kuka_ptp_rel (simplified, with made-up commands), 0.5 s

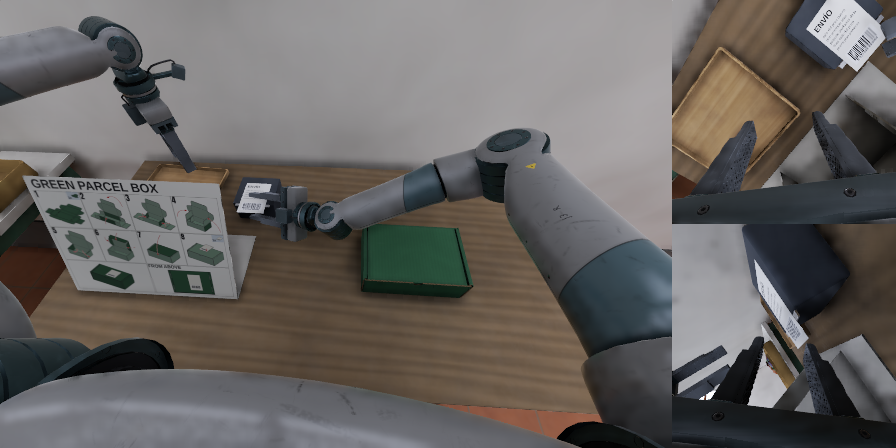R joints 80 2 -120 99 155 31 58, 529 300 105, 30 90 -33, -64 -6 -77, 49. L joints 102 67 -104 96 94 -87 -10, 578 488 201, 0 0 -100, -63 -77 0, 69. Torso joints 706. Base. Head 9 54. Camera 125 13 642, 57 9 -81, 16 -99 0

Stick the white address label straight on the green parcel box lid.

R: PTP_REL {A1 -0.83, A2 -1.43, A3 0.44, A4 -2.74, A5 -0.09, A6 -1.17, A7 0.14}
